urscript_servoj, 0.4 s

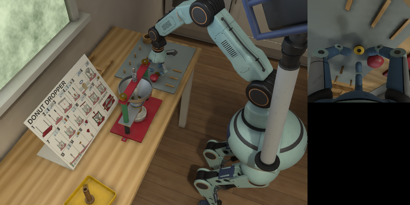R joints 21 40 90 6 41 -114, 490 -199 29, 0 1 -100, 2 100 1, 40, tips 0 -28 132, 24 14 133, -24 14 132. Torso joints 229. Base. Camera 86 862 1120, 24 -60 -77, -93 -37 0
servoj([0.3683, 0.6997, 1.5767, 0.1039, 0.7086, -1.9963])
rq_move(184)
set_thumb([0.000, -0.028, 0.132])
set_index([0.024, 0.014, 0.133])
set_middle([-0.024, 0.014, 0.132])
set_torso([0.229])
set_base([0.000, 0.000, 0.0000])

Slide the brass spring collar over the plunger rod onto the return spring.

servoj([0.3610, 0.7432, 1.5769, 0.1076, 0.6638, -1.9947])
